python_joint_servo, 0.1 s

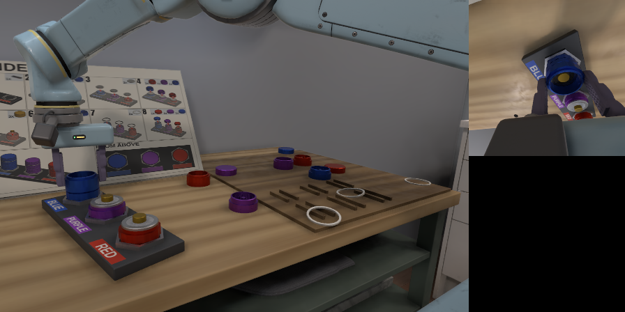R joints -38 67 -8 43 -16 83 9, 631 414 57, -1 0 -100, 0 -100 0, 51. Torso joints 504. Base. Camera 73 430 206, 83 -51 -21, -52 -85 2
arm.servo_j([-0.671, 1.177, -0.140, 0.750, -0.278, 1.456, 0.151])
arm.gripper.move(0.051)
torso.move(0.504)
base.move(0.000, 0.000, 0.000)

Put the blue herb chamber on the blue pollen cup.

arm.servo_j([-0.674, 1.217, -0.231, 0.682, -0.195, 1.492, 0.575])
arm.gripper.move(0.042)
